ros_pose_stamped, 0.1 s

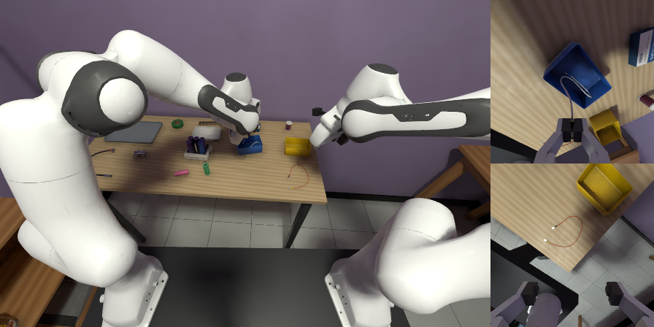R 446 -284 220, 11 17 -98, 57 -82 -8, 80. L 596 0 128, 13 -14 -98, 85 -49 19, 3. Camera -86 1 711, 65 1 -76, 1 -100 0
right_pose: {position: {x: 0.4458, y: -0.2839, z: 0.2196}, orientation: {x: -0.951, y: -0.292, z: -0.076, w: 0.066}}
right_gripper: {position: 0.0800}
left_pose: {position: {x: 0.5956, y: -0.0004, z: 0.1280}, orientation: {x: 0.863, y: 0.496, z: 0.022, w: 0.096}}
left_gripper: {position: 0.0028}

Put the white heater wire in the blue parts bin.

right_pose: {position: {x: 0.4458, y: -0.2841, z: 0.2195}, orientation: {x: -0.951, y: -0.292, z: -0.076, w: 0.066}}
left_pose: {position: {x: 0.6092, y: -0.0058, z: 0.0885}, orientation: {x: 0.854, y: 0.517, z: 0.001, w: 0.062}}
left_gripper: {position: 0.0000}
